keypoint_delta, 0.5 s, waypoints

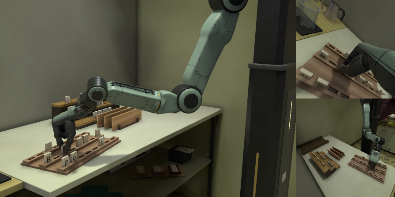R -307 426 1171, -5 100 2, -92 -5 40, 0, tips 19 44 149, 22 68 151, 8 52 90, -13 48 79. Base. Camera 477, 0 20 98, 100 -1 0

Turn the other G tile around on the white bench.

R501488501500499499500499500t501509498i501490497m500500493r500501494 B500500500
